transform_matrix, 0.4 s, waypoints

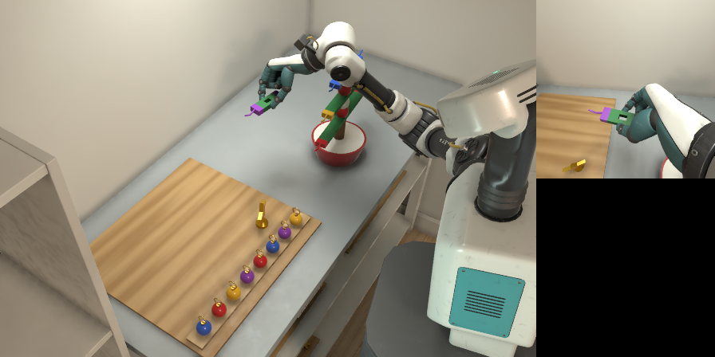R 548 -357 275, 25 48 -84, 89 -45 1, 12, tips 14 28 124, 16 64 125, 6 45 63, -10 43 56, -22 42 51. Base. Camera 153 651 1074, 26 -66 -70, -93 -36 0
matrix: 0.374 0.894 0.247 0.548 0.753 -0.449 0.481 -0.357 0.541 0.006 -0.841 0.275; gripper: 0.012; thumb: 0.014 0.028 0.124; index: 0.016 0.064 0.125; middle: 0.006 0.045 0.063; ring: -0.010 0.043 0.056; little: -0.022 0.042 0.051
base: 0.000 0.000 0.000

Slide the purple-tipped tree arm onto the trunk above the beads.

matrix: 0.117 0.990 0.083 0.538 0.833 -0.144 0.534 -0.365 0.540 0.007 -0.841 0.363; gripper: 0.000; thumb: 0.020 0.053 0.116; index: 0.019 0.040 0.116; little: -0.022 0.043 0.050
